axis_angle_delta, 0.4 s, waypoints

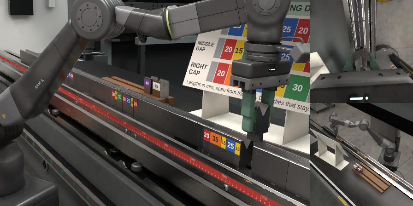R 119 -681 119, 0 0 -100, -90 44 0, 36. Base. Camera -598 -863 339, 84 47 -25, 50 -87 3

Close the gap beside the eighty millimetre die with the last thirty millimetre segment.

position: 0.0 0.1 -0.6; rotation: -0.91 0.39 0.11 0.1; gripper: 0.0
